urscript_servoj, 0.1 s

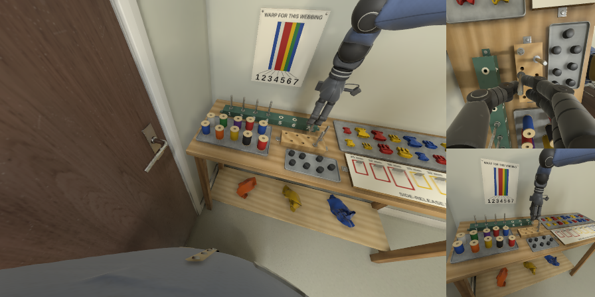R joints 127 35 -125 109 -69 24 -11, 738 -207 126, 0 1 -100, -99 16 1, 4, tips 0 -12 176, 15 9 176, -15 21 178. Torso joints 588. Base. Camera 130 16 541, 63 19 -76, 28 -96 -1
servoj([2.2094, 0.6052, -2.1766, 1.8951, -1.2020, 0.4226, -0.1992])
rq_move(248)
set_thumb([0.000, -0.012, 0.176])
set_index([0.015, 0.009, 0.176])
set_middle([-0.015, 0.021, 0.178])
set_torso([0.588])
set_base([0.000, 0.000, 0.0000])

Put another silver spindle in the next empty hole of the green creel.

servoj([2.1966, 0.5361, -2.1667, 1.8199, -1.1901, 0.4493, -0.2320])
rq_move(255)
set_thumb([0.000, 0.006, 0.168])
set_index([0.015, -0.016, 0.161])
set_base([0.000, 0.000, 0.0002])
